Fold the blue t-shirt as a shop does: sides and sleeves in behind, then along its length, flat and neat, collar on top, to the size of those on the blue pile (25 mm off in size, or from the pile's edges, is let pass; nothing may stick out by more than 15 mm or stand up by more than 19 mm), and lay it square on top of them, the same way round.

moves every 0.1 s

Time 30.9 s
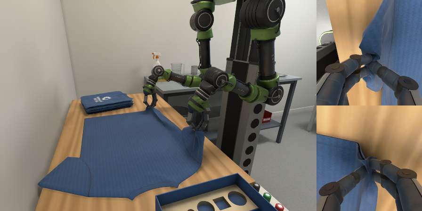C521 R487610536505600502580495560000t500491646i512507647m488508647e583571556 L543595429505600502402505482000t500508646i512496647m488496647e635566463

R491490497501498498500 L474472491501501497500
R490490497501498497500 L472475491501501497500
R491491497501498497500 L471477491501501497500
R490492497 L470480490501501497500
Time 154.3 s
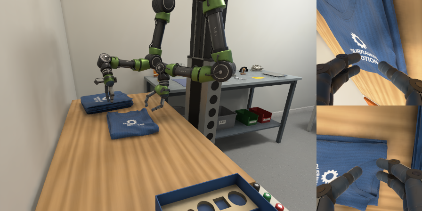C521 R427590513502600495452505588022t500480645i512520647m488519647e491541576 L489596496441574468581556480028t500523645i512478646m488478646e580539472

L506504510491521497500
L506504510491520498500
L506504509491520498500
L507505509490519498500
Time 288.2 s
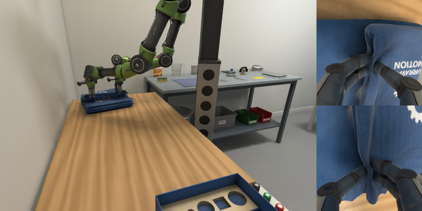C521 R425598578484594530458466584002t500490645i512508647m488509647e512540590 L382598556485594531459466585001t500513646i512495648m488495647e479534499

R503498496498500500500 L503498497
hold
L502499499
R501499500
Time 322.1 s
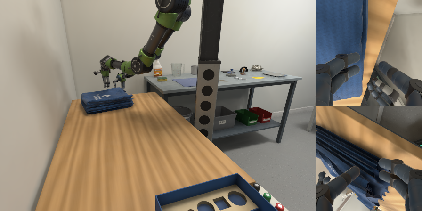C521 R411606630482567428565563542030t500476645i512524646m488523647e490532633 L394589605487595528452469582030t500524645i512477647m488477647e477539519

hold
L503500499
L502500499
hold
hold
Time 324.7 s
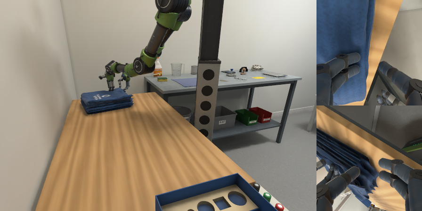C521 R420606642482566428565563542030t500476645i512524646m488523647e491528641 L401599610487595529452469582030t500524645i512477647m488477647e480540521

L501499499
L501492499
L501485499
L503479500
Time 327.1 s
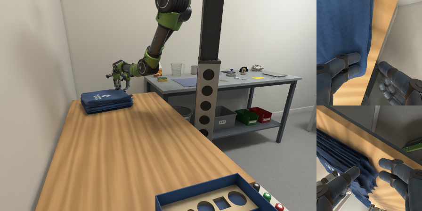C521 R420606642482567428565563542030t500476645i512524646m488523647e492529641 L412597617487595528452469582030t500524645i512477647m488477647e486542522

L501487498499500499500
L501487497498500499500
L502488496498500499500
L504486494498500499500
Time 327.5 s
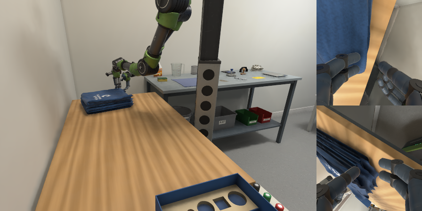C521 R420606642482567428565563542030t500476645i512524646m488523647e492529641 L413594616488596527452471582030t500524645i512477647m488477647e486542522

L505487491498500499500
L507487487498500499500
L509488484497501498500
L512488480
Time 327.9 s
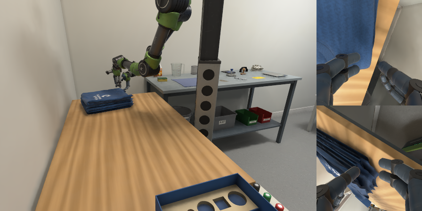C521 R420606642482567428565563542030t500476645i512524646m488523647e492529641 L415590612490596525452473583030t500524645i512477647m488477647e487543520

L514489476497500498500
L516491471497500498500
L518493467
L520495464497500498500
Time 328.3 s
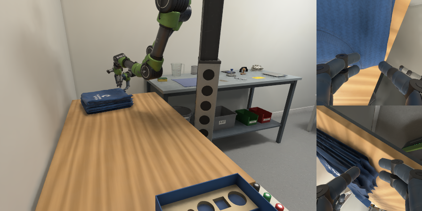C521 R420606642482567428565563542030t500476645i512524646m488523647e492529641 L419588605491597522451476584030t500524645i512477647m488477647e491547515

L521496461
L523498459497500498500
L523500459
L523501460497501498500
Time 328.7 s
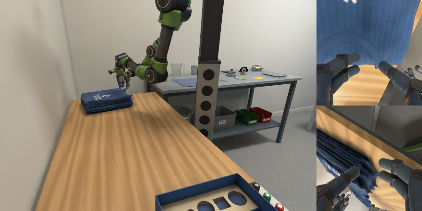C521 R420606642482567428565563542030t500476645i512524646m488523647e492528641 L426587592493598520451479585030t500524645i512477647m488477647e498551506

L522502461
L520502464
L518503469498500499500
L512502479
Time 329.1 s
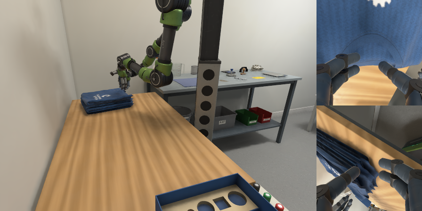C521 R420606642482567428565563542030t500476645i512524646m488523647e492528641 L432588581494598518451482585030t500524645i512477647m488477647e505553498

L507501488
hold
hold
hold
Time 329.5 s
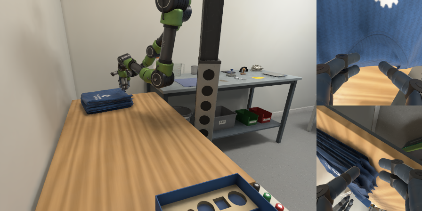C521 R420606642482567428565563542030t500476645i512524646m488523647e492528641 L433588579494598517451483585030t500524645i512477647m488477647e507554496

L504498494
L508498489
L512498484501501500500
L514499481
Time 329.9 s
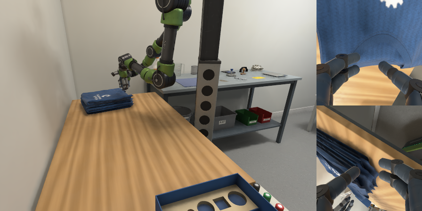C521 R420606642482567428565563542030t500476645i512524646m488523647e492528641 L435588577494598517451482586030t500524645i512477647m488477647e509554495

L515499480502501500500
L515500480
L514502481502501501500
L513504483
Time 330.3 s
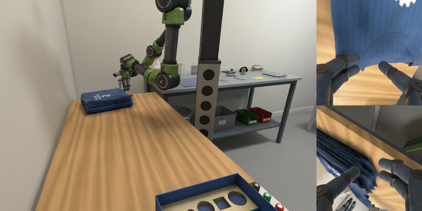C521 R420606642482567428565563542030t500476645i512524646m488523647e492528641 L440588571494598519452480586030t500524645i512477647m488477647e514555489

L511506485
L509508487501501501500
L507511490
L506513492502501501500
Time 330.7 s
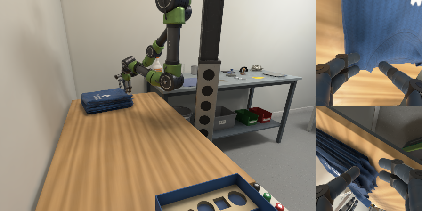C521 R420606642482567428565563542030t500476645i512524646m488523647e492528641 L442591567493598520453479586030t500524645i512477647m488477647e519555485

L504514495
L504515496
L502515497502500501500
L502515498
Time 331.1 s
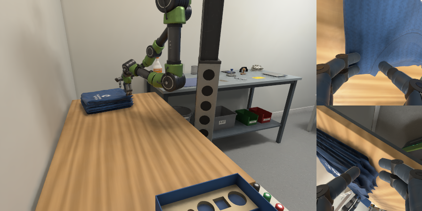C521 R420606642482567428565563542030t500476645i512524646m488523647e492528641 L443595567493597521454478586030t500524645i512477647m488477647e521555484

L501514498502501501500
L501512498
L501508498
hold
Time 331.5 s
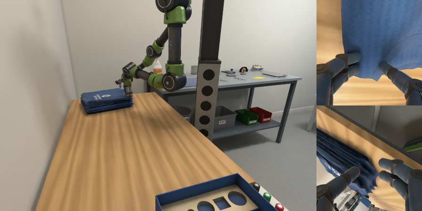C521 R420606642482567428565563542030t500476645i512524646m488523647e492528641 L443599566493597523454476586030t500524645i512477647m488477647e522555483

hold
L501499499
L501492499
L500485499
L498478498
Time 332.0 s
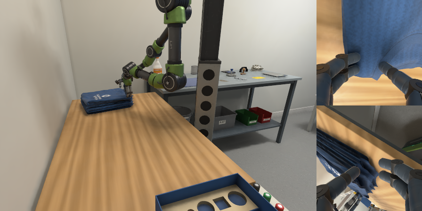C521 R420606642482567428565563542030t500476645i512524646m488523647e492528641 L443598566493597523455476586030t500524645i512477647m488477647e522555483

L495476497
L491479493
L485484490
L479490487
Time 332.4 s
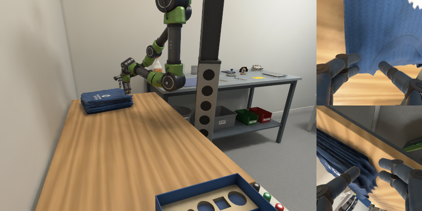C521 R420606642482567428565563542030t500476645i512524646m488523647e492528641 L441591565492597523455476586030t500524645i512477647m488477647e520555484

L476495485
L476501485
L478506486
L484511490
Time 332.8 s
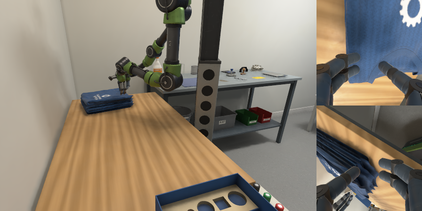C521 R420606642482567428565563542030t500476645i512524646m488523647e492528641 L433591561493597523455476586030t500524645i512477647m488477647e518555486

L490515493
L496518496
L498518498
L500516498
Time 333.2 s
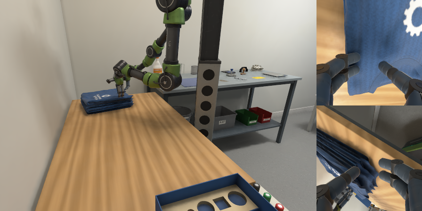C521 R420606642482567428565563542030t500476645i512524646m488523647e492528641 L431596559493597523455476586030t500524645i512477647m488477647e517555487

L500513499
L501509499
hold
L501502499
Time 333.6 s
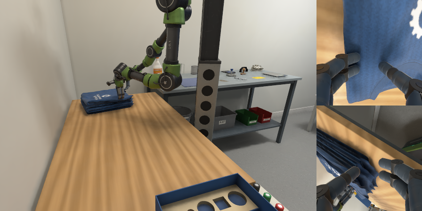C521 R420606642482567428565563542030t500476645i512524646m488523647e492528641 L431599559493597523455476586030t500524645i512477647m488477647e517555487

L501499499
L501492499
L500484499
L498478498
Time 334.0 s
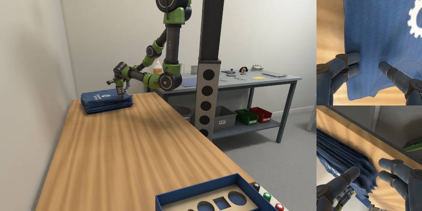C521 R420606642482567428565563542030t500476645i512524646m488523647e492528641 L431597559493597523455476586030t500524645i512477647m488477647e517555487

L495476496
L489479492
L482484488
L475490485
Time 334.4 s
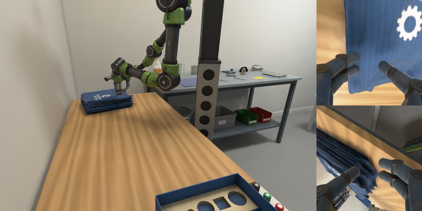C521 R420606642482567428565563542030t500476645i512524646m488523647e492528641 L428591558492597523455476586030t500524645i512477647m488477647e515555488

L471495482
L472501482
L474505484
L481511488
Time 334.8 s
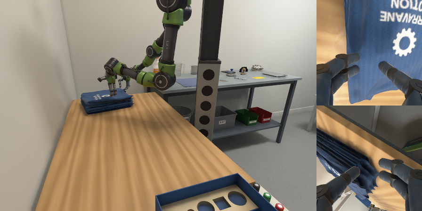C521 R420606642482567428565563542030t500476645i512524646m488523647e492528641 L418591552493597523455476586030t500524645i512477647m488477647e510555490

L488515492
L494518495
L498519497
L500516498
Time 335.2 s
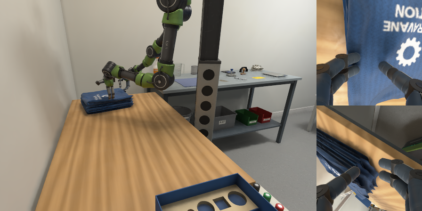C521 R420606642482567428565563542030t500476645i512524646m488523647e492528641 L416597551493597523455476586030t500524645i512477647m488477647e508554490

L501513499
L501508499
hold
hold
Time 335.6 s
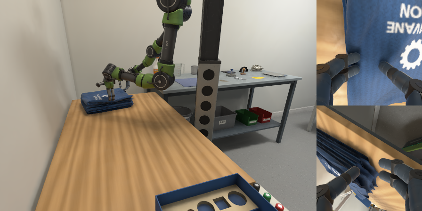C521 R420606642482567428565563542030t500476645i512524646m488523647e492528641 L416599551493597523455476586030t500524645i512477647m488477647e508554490

L501501499
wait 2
L501492499
L500484499
L498478498
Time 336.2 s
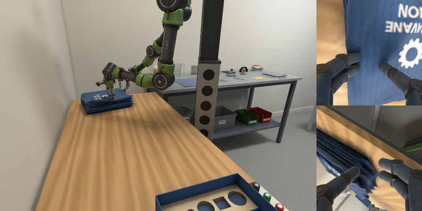C521 R420606642482567428565563542030t500476645i512524646m488523647e492528641 L416597551492597523455476586030t500524645i512477647m488477647e508554490

L495476496
L489479493
L482483489
L475489486
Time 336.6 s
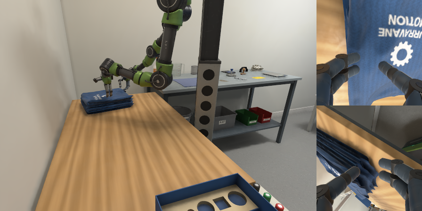C521 R420606642482567428565563542030t500476645i512524646m488523647e492528641 L412591549492597523455476586030t500524645i512477647m488477647e505554491

L472495483
L472501483
L475506484
L481511488
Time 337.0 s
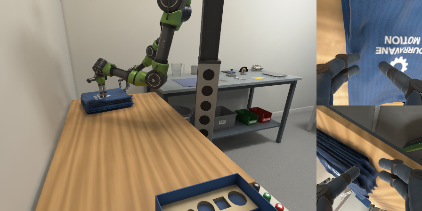C521 R420606642482567428565563542030t500476645i512524646m488523647e492528641 L404591544493597523455476586030t500524645i512477647m488477647e499553492

L488515492
L494517496
L498518498
L500516499
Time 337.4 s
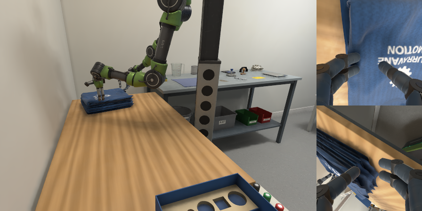C521 R420606642482567428565563542030t500476645i512524646m488523647e492528641 L401597543493597523455476586030t500524645i512477647m488477647e497552492

L501513499
L501509499
hold
hold
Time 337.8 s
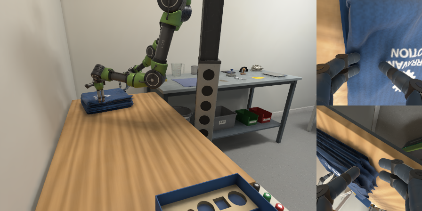C521 R420606642482567428565563542030t500476645i512524646m488523647e492528641 L401599543492597523454476586030t500524645i512477647m488477647e497552492

L501500499
L501493499
L500485498
L498478497
L495476496
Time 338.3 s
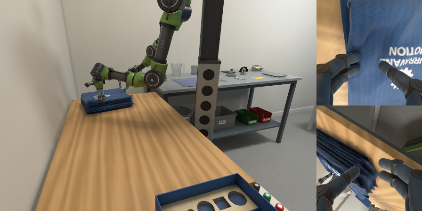C521 R420606642482567428565563542030t500476645i512524646m488523647e492528641 L401597543493597523455476586030t500524645i512477647m488477647e497552492

L489479493
L483483490
L476489486
L472495484
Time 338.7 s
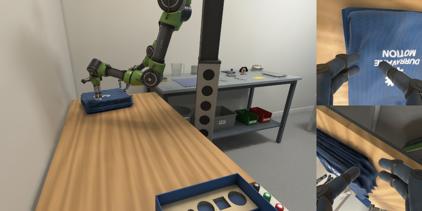C521 R420606642482567428565563542030t500476645i512524646m488523647e492528641 L396591540492597523455476586030t500524645i512477647m488477647e492551492

L472501483
L475505484
L482510488
L488515492
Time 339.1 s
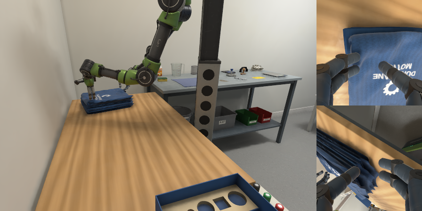C521 R420606642482567428565563542030t500476645i512524646m488523647e492528641 L388592536493597523455476586030t500524645i512477647m488477647e485549492

L495518496
L498518498
L500516499
L501513499
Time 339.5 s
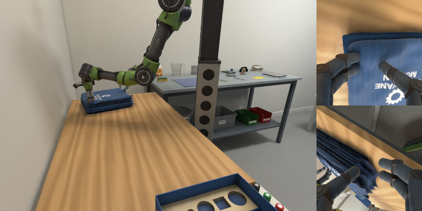C521 R420606642482567428565563542030t500476645i512524646m488523647e492529641 L387597535493597523455476586030t500524645i512477647m488477647e484549492

L501509499
hold
hold
L501500499
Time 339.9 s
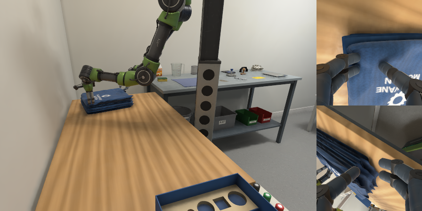C521 R420606642482567428565563542030t500476645i512524646m488523647e492528641 L387599535492597523455476586030t500524645i512478646m488477647e484549492

L501495499
L501489499
L501485499
L500483500
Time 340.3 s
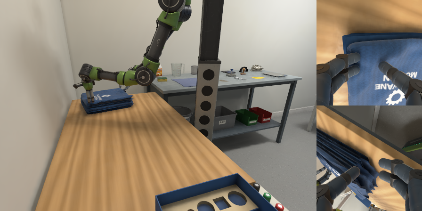C521 R420606642482567428565563542030t500476645i512524646m488523647e492528641 L387597535492597523455476586030t500524645i512477647m488477647e484549492

L499482501
L498481504
L496481507
L494482511
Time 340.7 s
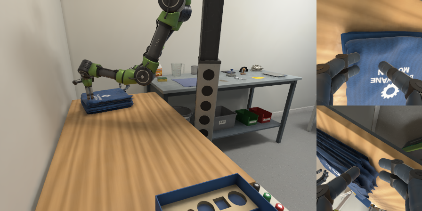C521 R420606642482567428565563542030t500476645i512524646m488523647e492528641 L386591536492597523454476586030t500524645i512477647m488477647e483548492

L492485515
L491488518
L489492521
L488495522
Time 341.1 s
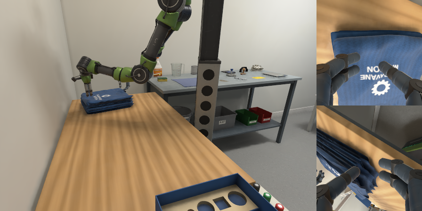C521 R420606642482567428565563542030t500476645i512524646m488523647e492528641 L382588542493597523455476586030t500524645i512477647m488477647e479547495

L489499522
L489500519
L493501513
hold
